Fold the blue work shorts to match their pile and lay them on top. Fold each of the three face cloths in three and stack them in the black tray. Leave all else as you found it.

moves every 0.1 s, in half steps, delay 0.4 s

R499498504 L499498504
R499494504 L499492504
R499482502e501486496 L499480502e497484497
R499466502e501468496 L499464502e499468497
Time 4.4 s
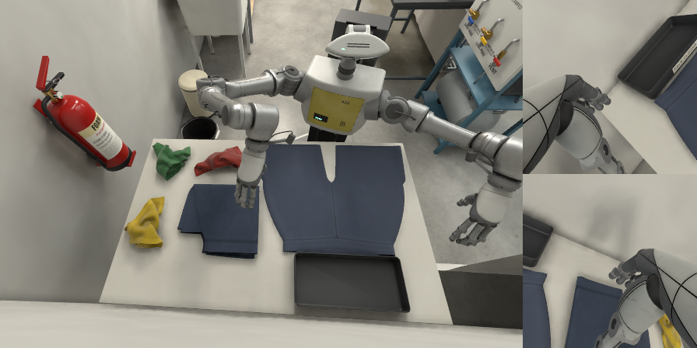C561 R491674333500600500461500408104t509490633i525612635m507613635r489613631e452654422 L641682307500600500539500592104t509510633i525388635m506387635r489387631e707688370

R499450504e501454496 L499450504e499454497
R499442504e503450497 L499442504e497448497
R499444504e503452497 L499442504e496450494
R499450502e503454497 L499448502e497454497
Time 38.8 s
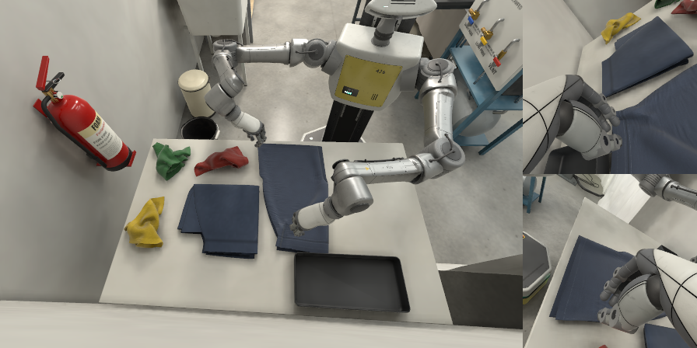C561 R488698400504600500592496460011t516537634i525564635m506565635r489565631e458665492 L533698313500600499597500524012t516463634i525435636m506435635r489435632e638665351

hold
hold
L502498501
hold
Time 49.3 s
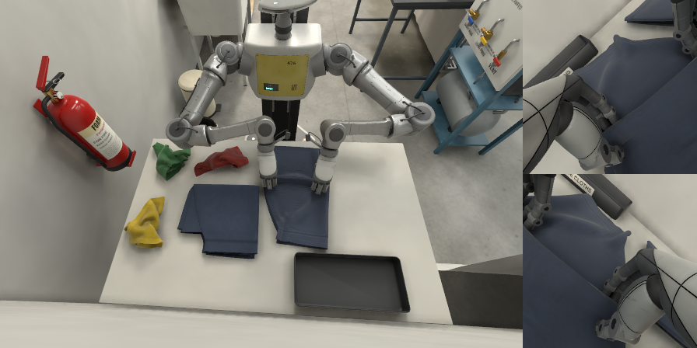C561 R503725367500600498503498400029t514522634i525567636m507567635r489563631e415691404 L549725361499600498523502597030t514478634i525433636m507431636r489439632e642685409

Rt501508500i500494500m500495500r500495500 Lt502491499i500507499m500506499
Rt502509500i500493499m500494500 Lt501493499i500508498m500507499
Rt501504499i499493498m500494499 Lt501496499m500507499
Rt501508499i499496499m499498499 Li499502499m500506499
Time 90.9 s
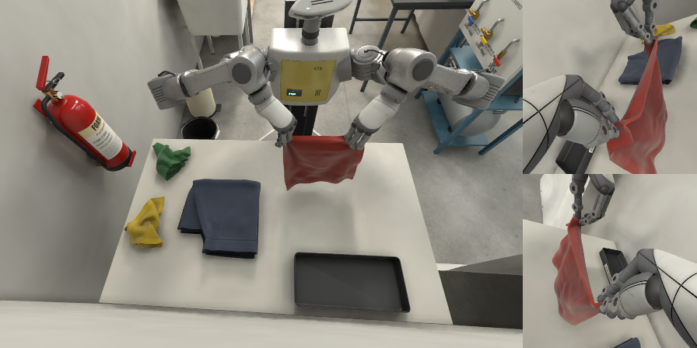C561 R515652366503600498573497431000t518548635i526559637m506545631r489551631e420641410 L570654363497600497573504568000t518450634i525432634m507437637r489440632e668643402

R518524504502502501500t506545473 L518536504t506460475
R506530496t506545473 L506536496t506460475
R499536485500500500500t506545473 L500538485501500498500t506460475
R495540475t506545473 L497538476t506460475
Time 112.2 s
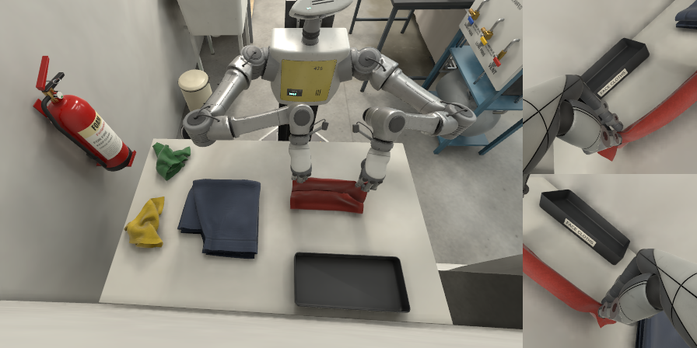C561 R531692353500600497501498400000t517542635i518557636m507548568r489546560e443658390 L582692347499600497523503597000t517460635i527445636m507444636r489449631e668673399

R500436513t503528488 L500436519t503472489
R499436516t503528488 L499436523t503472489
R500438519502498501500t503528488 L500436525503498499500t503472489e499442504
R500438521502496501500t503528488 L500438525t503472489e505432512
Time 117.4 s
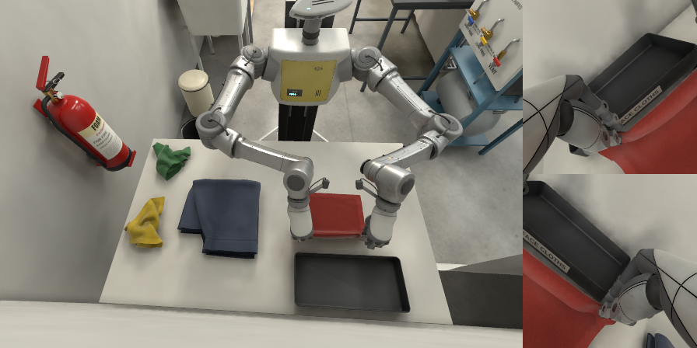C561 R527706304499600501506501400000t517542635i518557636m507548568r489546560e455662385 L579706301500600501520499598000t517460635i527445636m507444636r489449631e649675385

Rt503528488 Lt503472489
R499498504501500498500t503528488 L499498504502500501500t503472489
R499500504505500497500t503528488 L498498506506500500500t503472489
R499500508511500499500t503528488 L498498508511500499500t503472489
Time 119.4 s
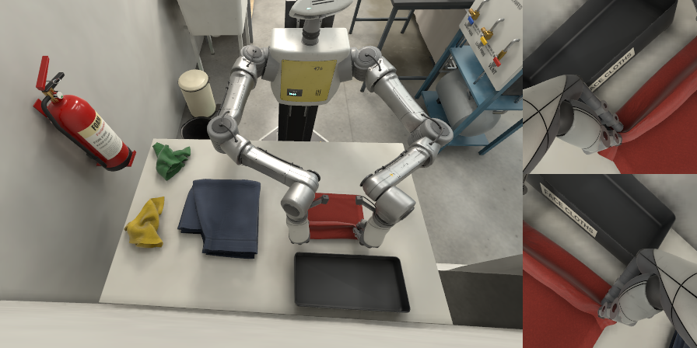C561 R528719316503589545506545411000t517542636i518557636m507548568r489546560e464665382 L580719312503589546519455587000t517460635i527445636m507444636r489449631e640675380

Rt503528489 Lt503472489
Rt503528489 Lt503472489
Rt503528489i504475489 Lt503472489m499508496r500499500
R499498504t502518492i503484493m500500503r500499503 L501496504t502481493i497508497m500502498r500494501
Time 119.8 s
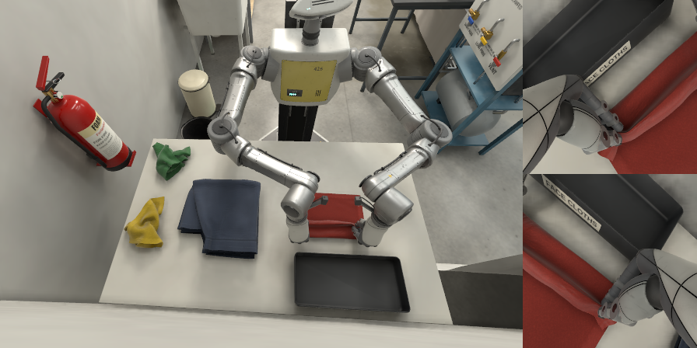C561 R528720317503588547506546412000t517542636i518557636m507548568r489546560e464666382 L580720313503589546519454587000t517460635i527445636m507444636r489449631e641676381

R498496506t500501497i500502498m500499506r500499506 L500496506t500498497i499493500m500492499r499485501
R499494508t498488499i497517500m500497509r500499508 L499496508t498510499i499484500m500486500r500482500
R499494510t498486499i496516499m500499509r500499506 L499496508t498513499i499486498m500485500r500488500
Rt498487500i497513500m500500503r500499505 L501494509i499487499r500491500
R498496508t499495500i499503500m500501502r500499503 L501494509t499504500i499495500m500497500
R498494508m500501502
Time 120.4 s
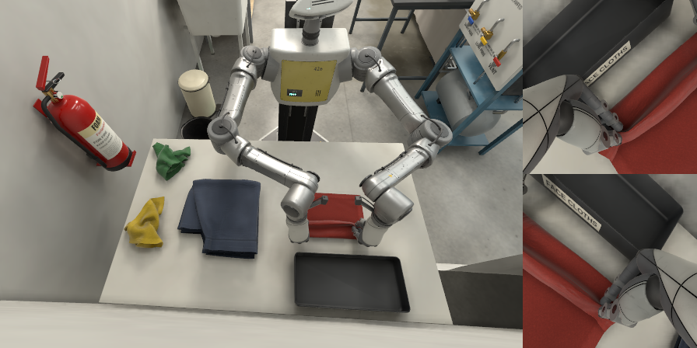C561 R528720317503588547506546412000t517541634i519559635m507547573r489545565e463666382 L580720314503589546519454587003t517459634i526441636m507439635r489439632e641676381

R497494510t500501500 L500496506
R498496508m500500501 L499494508
R499494508 L501494509
R500490506 L500490506
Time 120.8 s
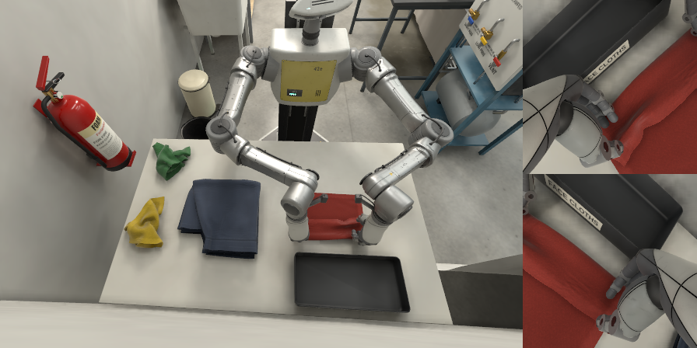C561 R528720318503588547506546412016t515528634i516574636m507547579r489544571e462666383 L581720315503589546519454587029t515472634i525427635m507427635r489427632e642675381

R501484504498500499500 L498484506498500499500e497488497
R501476504494500500500 L496476505494500500500
R501470509489500501500 L497470510491500501500
R502468513487500500500 L498466512489500501500
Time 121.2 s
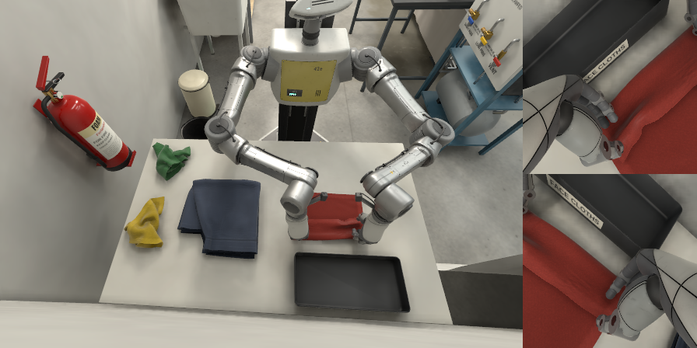C561 R528719319503588547506546412015t515529634i516573636m507547580r489544571e461665383 L581719316503589546519454587028t515472634i524427635m506427635r489426632e643675382

R501468515487498500500 L500466515487500500500
R500470519485500501500 L498470518485500501500
R500472521485500501500 L500474521485500501500
R500478521487500500500 L500478521487500502500
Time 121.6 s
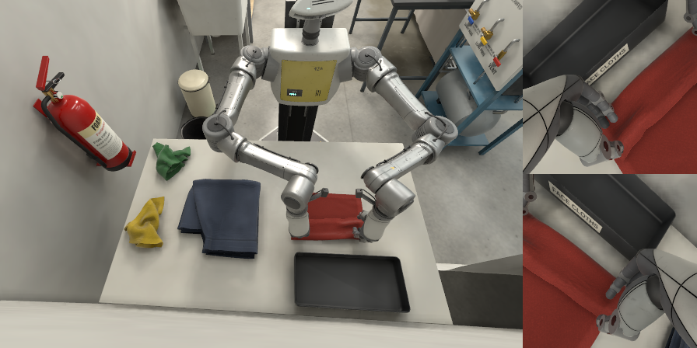C561 R529715320503591542506542409015t515529634i516573636m507547580r489544571e459663384 L581714317502590543519458589028t515472634i524427635m506427635r489426632e646672383

R499484516490500499500 L501484517489500501500
R499492510 L499492510
hold
L499498502
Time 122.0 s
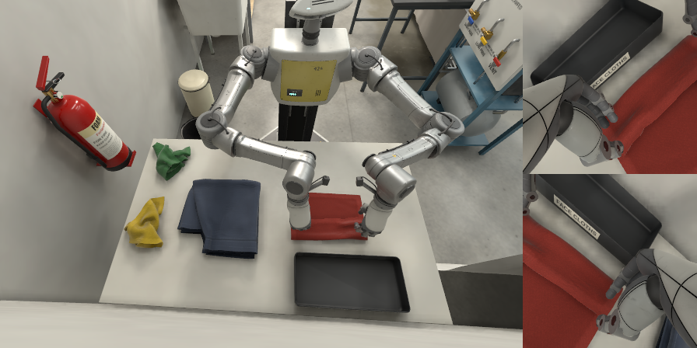C561 R529710323502594533506533406015t515529634i516573636m507547580r489544571e455661385 L581710319502594534520466592028t515472634i524427635m506427635r489426632e650671385

hold
hold
hold
R497498501
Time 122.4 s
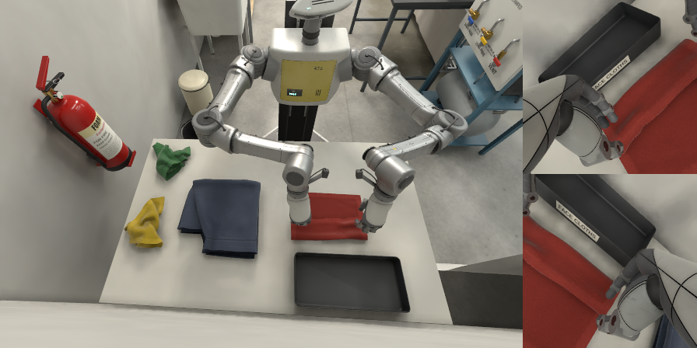C561 R529708324502596529506529404015t515529634i516573636m507547580r489544571e452660386 L581708321502596529520471594028t515472634i524427635m506427635r489426632e652671386

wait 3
R499498523491500501500 L500498521492500499500
R501498544482502503500e474498510 L503498543483500501500
R501502568476502503500e457502518 L504500566474498502500
R504504579472502502500 L506504580472498502500
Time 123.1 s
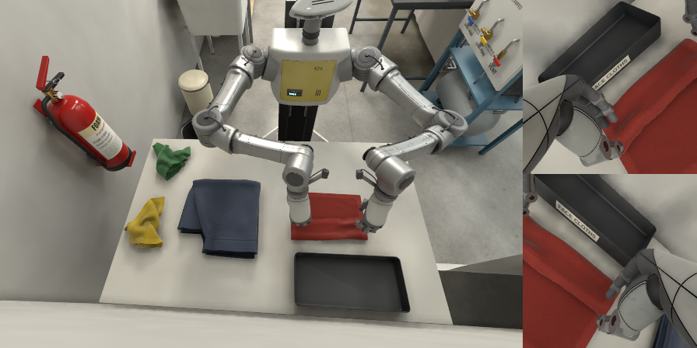C561 R529708324502596529506529405015t515529634i516573636m507547580r489544571e452660386 L581708321502596529520471594028t515472634i524427635m506427635r489426632e652671386

R505512582472504502500 L504512579472498502500
R504518573474504502500 L504518573474500502500
R503522556481502500500 L503522556480500502500
R500526540487502500500 L502526540487500502500
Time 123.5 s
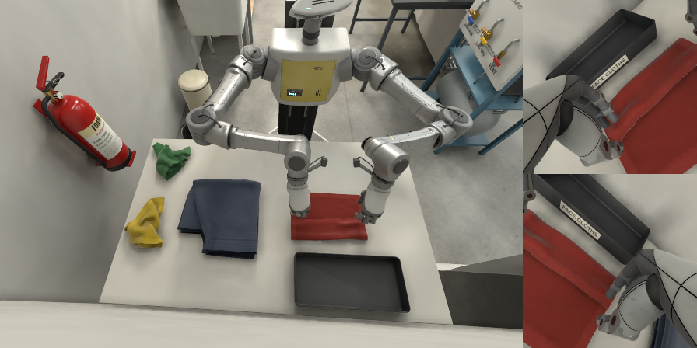C561 R529708335501599514505514401015t515529634i516573636m507547580r489544571e444660389 L582708332501599514519486597028t515472634i524427635m506427635r489426632e662673394

R499536523493500502500 L500536521
R499546508497500501500e503526499 L499546508498500499500
R499548502 L499548502e499528504
R497542501 L497542501e499522504
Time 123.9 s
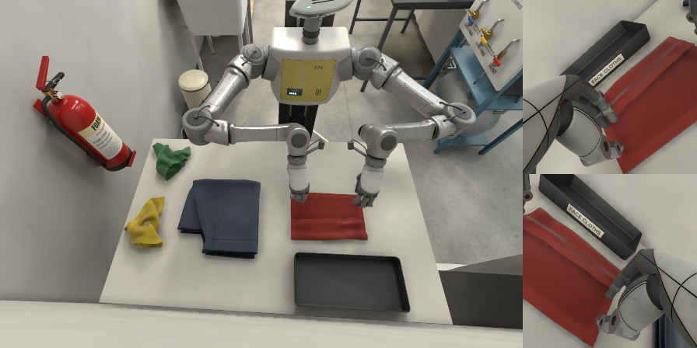C561 R530712347501600498502498400015t515529634i516573636m507547580r489544571e441666391 L582713343499600498519502598028t515472634i524427635m506428635r489426632e670679401

R499528502 L497528501e499516504
R499522504 L499522504e496516501
R499512502 L499512502
hold
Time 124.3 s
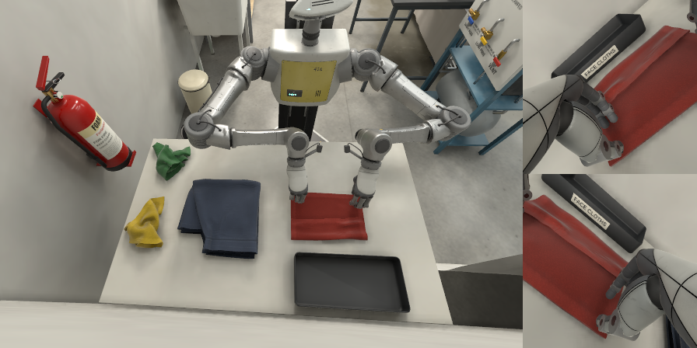C561 R530721347500600497502497400015t515529634i516573636m507547580r489544571e441670391 L582721344499600497518503598028t515472634i524427635m506428635r489426632e670684402

hold
hold
Rt500500501 Li501501500
hold
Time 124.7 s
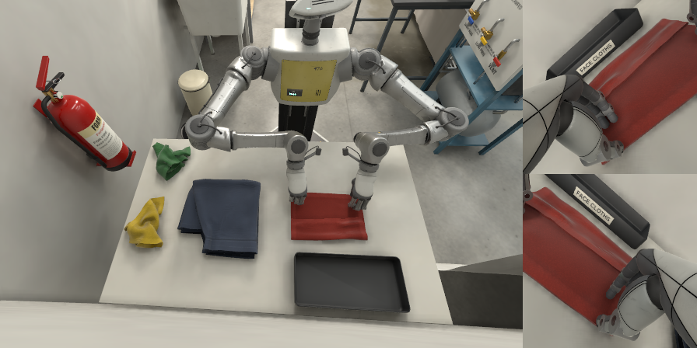C561 R530725347500600497503497400015t515529634i516573636m507547580r489544571e441673391 L582725344499600497519503598028t515471634i524427635m506428635r489426632e670686403

R500500500t500502500i500496500 L500500500t501497500i500504500m500503500r500504500
R499502497t501505500i500494500 L499502497t501495500i500505500m500505500r500506500
R499502496i500494500 L497502495i500506500m500505500
R497502495t501505500i501493500 L497502495t501496500i500506500m500505500r500506500
R500502494t501505500i501493500 L497502495t501496500i500506500m500505500r500506500
R500502494t501505500i501493500 L497502495i500506500m500505500r500506500
R499502496t501505500i501493500 Lt501496500i500506500m500505500r500506500
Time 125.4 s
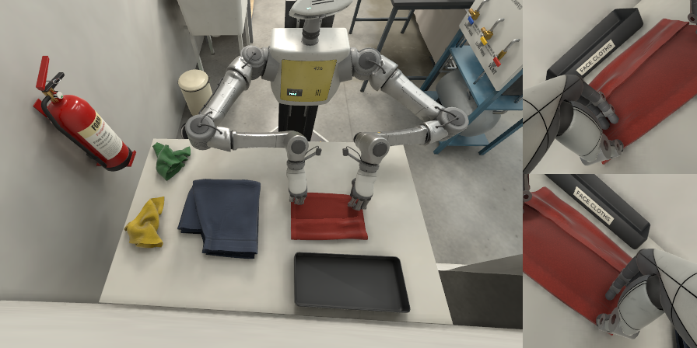C561 R530725347500600497503497400010t515532634i516569636m507547580r489544571e441673391 L582725343499600497519503598021t515468634i525431636m506431635r489431632e670687403

R499502496t501505500i501493500 L499502497t501496500i500506499m500505500r500506500
R497502495t501505500i501493499 L497502495i500507499m500505500r500506500
R499502496t501506500i501492498 L497502495t501496500i500506500m500505500r500506500
R499502496t501506498 L497502497t501495500i500505500m500505500r500506499
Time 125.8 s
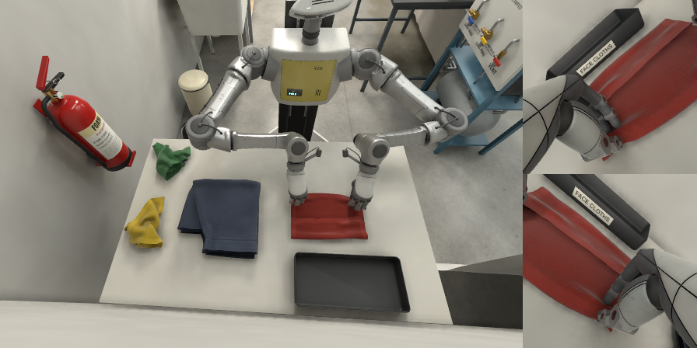C561 R530725346500600497502497400001t516537635i517561636m507547580r489544571e441673391 L582725342499600497519503598010t516464634i525439636m506437635r489438632e669687402

Rt502515495i503484494m500500498r500500498 L498502499t500499500i500504499m500505500
Rt503524491i505476490m500500496r500500497 Lt501496499i499502499m500501499
Rt503527490i504473488r500500497 Lt502486496i498506498m500504498
Rt503526490m500500497r500500497 Lt503476493i497510496m499506497
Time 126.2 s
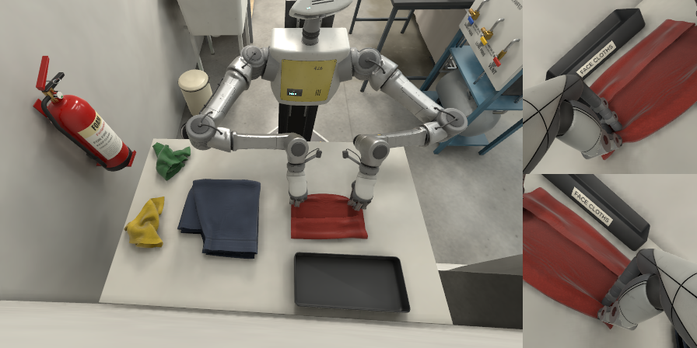C561 R530725344500600497502497400000t516539636i518558636m507547580r489544571e442673391 L582725341499600497519503598003t516463635i525445636m507443636r489446632e669687402

Rt503526489i505474488m500500497r500500497 Lt504471489i496513494m499508496
Rt503527489m500500497r500500497 Lt503472489
Rt503526490m500500497r500501497 Lt503473489
Rt503526490m500500497r500501497 Lt503473490i500517493
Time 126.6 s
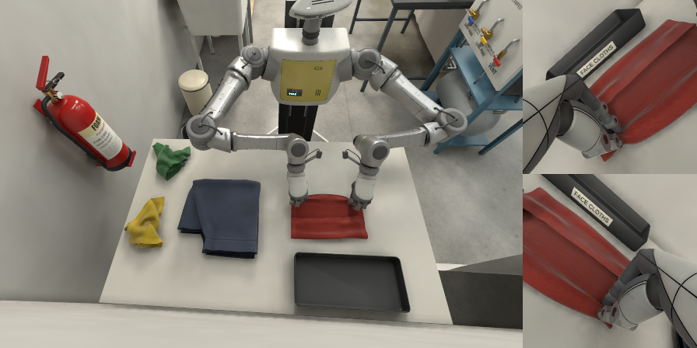C561 R530725344500600497502497400000t516539635i518556636m507547577r489544568e442673391 L582725341499600497518503598002t516464635i525447635m507445635r489449631e669687402

R497500501t503526490m500500497r500501497 L500500500t503474490
R498492499502500501500t503526490m500500497 L500494500503500499500t503474490
R497484497504500499500t503526490m500501497r500501498 L501484498504500499500t503474490i493512495
R497474495506500500500t503526490 L500474494506500500500t503474490
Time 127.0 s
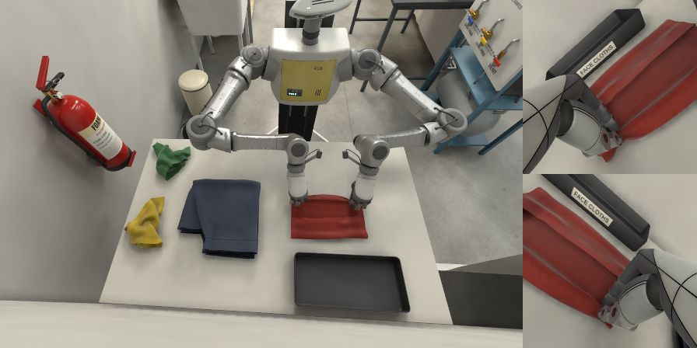C561 R530725344500600497502497400000t517539635i518556636m507547573r489544564e442673391 L582725341499600497519503598000t517461635i521444636m506446635r489449631e669687402

R496468492506500500500t503526490m500501499r500501499 L499468491507500498500t503474490
R497464489509500499500t503526490 L499466489509500499500t503474490
R497466484511500499500t503526490 L500468487511500499500t503474490
R497468482513500500500t503526490 L499472483513500500500t503474490
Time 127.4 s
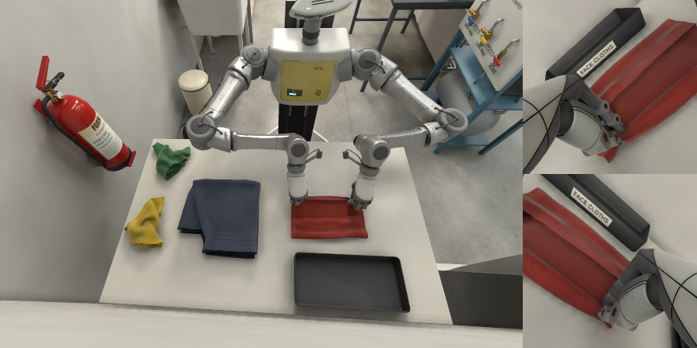C561 R530723343500600500502500400000t517539635i518556636m507548569r489546561e442671390 L582723340499600500518501598000t517460635i529448635m506446635r489449631e668684401

R497470478513500500500t503526490 L498474480513500498500t503474490
R498472474515500499500t503527490 L497474478513500498500t503474490
R497472470515500499500t503527490 L497474476515500499500t503474490
R496476467515500499500t503527490 L496478473517500499500t503474490
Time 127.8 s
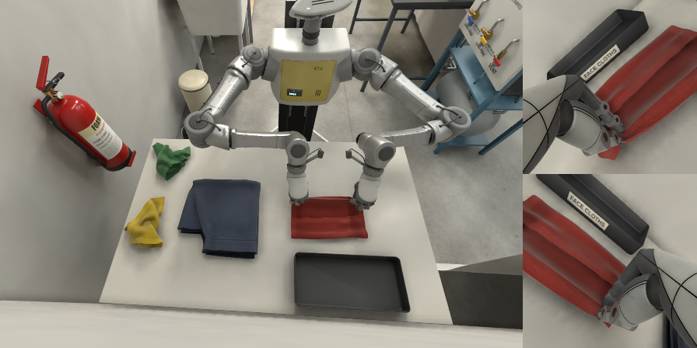C561 R530717341500600505502505400000t516539635i518556636m507548568r489546560e442667390 L582718338500600505518495598000t517460635i529448635m506446635r489449631e667681398

R495480465515500499500t503527490 L496482472517500499500t503474490
R495490465517500499500t503527489 L497490470515500499500t503474490m500508497
R496496465517500499500t503527489 L497496470517500499500t503474490
R497500463519500500500t503527489 L495502469520500498500t503474490
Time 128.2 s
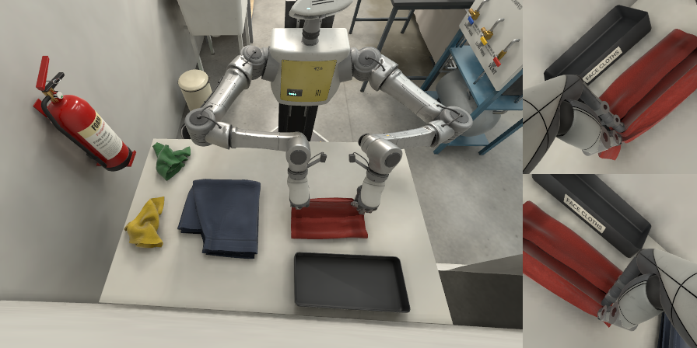C561 R529711335501599517502517402000t516539635i518556636m507548568r489546560e446661388 L582713333501598517518483597000t517460635i529448635m506446635r489449631e661675393

R495506463520500498500t503527489 L495504469520500498500t503473489m499508496
R495510463520500498500t503527489 L496506467520500498500t503473489
R496514465520500498500t503527489 L497510470520500498500t503473489
R498514468519500500500t503527489 L496512472518500497500t503473489
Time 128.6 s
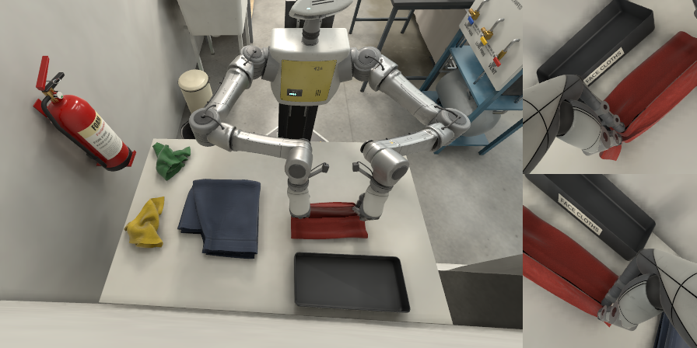C561 R529710328502596530503530404000t516538635i518556636m507548568r489546560e452660386 L581711327501595530518470594000t517460635i529448635m507446636r489449631e655673388

R496518472517500499500t503527489 L499516477517500499500t503473489
R497520476515500499500t503527489 L498516480515500499500t503473489
R496522480513500500500t503527489 L499518485515500499500t503473489
R496518486510500501500t503527489 L497516489511500499500t503473489
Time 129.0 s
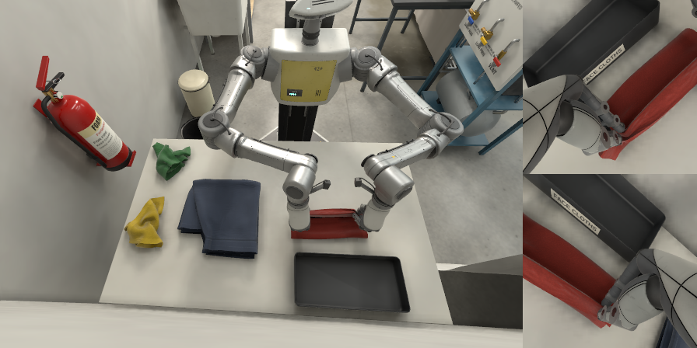C561 R528712321503590544503544410000t516538635i518556636m507548568r489546560e461661383 L580713321502590544518456588000t517460635i529449635m507446636r489449631e646672383

R499514491506500500500t503527489 L500510494506500500500t503473489
Rt503527489 Lt503473489
R499500502500500500500t503527489 L499498502t503473489
Rt503527489 Lt503473489
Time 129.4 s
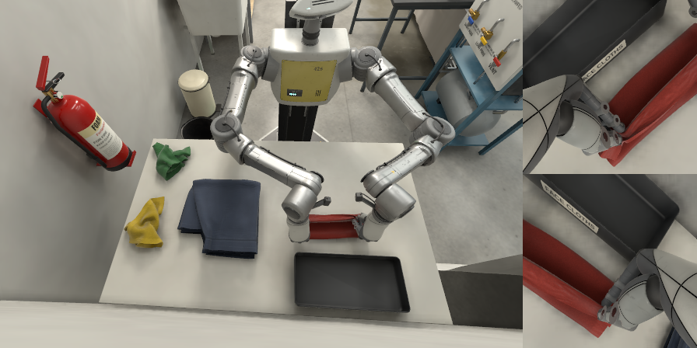C561 R528716316503584554504554416000t516538635i518556636m507548568r489546560e470663381 L580717317503584554517446582000t517460635i529449635m507446636r489449631e638673379

R497498503t503527489 Lt503473489
Rt503527489 Lt503473489
Rt503527490 Lt503473489
Rt502521492i503482492m500500502r500500502 L499496502t502480492i494507497m499503497r500496501
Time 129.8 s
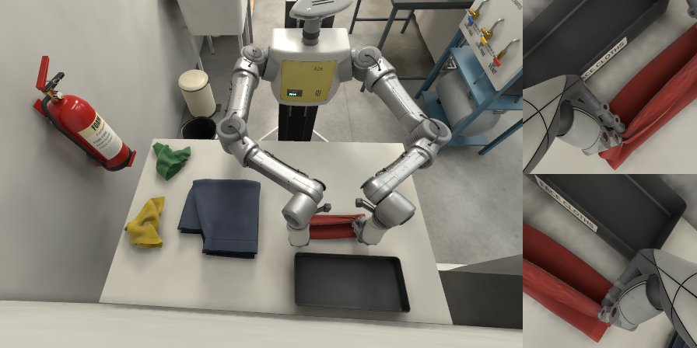C561 R528718315503583556503556417000t516538635i518556636m507548568r489546560e472664381 L580718316503583556517445581000t517460635i529449635m507446636r489449631e638673379

R499494502t500506497i500500498m500499506r500499506 L499494502t500496497i496494500m499491499r500491500
Rt498492499i497515500m500498509r500497508 L499494502t498510499i498482501m500482500r500479502
R497494501t498488500i496518500m500500507r500499506 L499494502t498514500i499482499m500482501r500485500
R497494501t498488500i497517499m500500506r500499505 L499494502t498514501i499483499r500490499
